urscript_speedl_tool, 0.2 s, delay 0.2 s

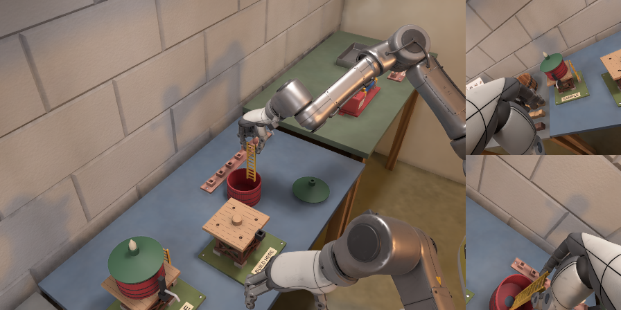R 50 738 915, -1 100 -1, -82 0 58, 14, tips 15 30 134, 17 71 135, 7 49 68, -11 46 60. L 93 639 369, 0 100 0, 97 0 -24, 104, tips 9 10 133, 25 -112 135, 6 -113 135, -11 -113 131. Base. Camera 969, 0 64 77, 100 1 0

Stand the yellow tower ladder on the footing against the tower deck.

speedl(in_tool([0.182, -0.132, 0.007, 0.01, 0.03, -0.04]), a=5) # right
rq_move(255) # right
set_thumb([0.000, 0.000, 0.000]) # right
set_index([0.000, 0.000, 0.000]) # right
set_middle([0.000, 0.000, 0.000]) # right
set_ring([0.000, 0.000, 0.000]) # right
speedl(in_tool([0.000, 0.000, 0.000, 0.00, 0.00, 0.00]), a=5) # left
rq_move(0) # left
set_thumb([0.000, 0.000, 0.000]) # left
set_index([0.000, 0.000, 0.000]) # left
set_middle([0.000, 0.000, 0.000]) # left
set_ring([0.000, 0.000, 0.000]) # left
set_base([0.000, 0.000, 0.00])
